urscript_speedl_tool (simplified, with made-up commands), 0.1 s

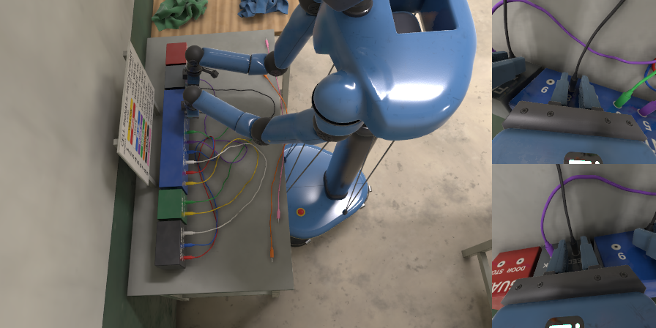R -323 1442 965, -21 98 0, 3 0 -100, 26. L -319 1443 838, -20 95 23, 3 24 -97, 24. Base. Camera 2343, -6 92 38, 100 6 0

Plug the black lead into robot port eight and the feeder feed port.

right: speedl(in_tool([0.000, 0.000, 0.000, 0.00, 0.00, 0.00]), a=5)
right: rq_move(183)
left: speedl(in_tool([0.000, 0.000, 0.000, 0.00, 0.00, 0.00]), a=5)
left: rq_move(183)
set_base([0.000, 0.000, 0.00])
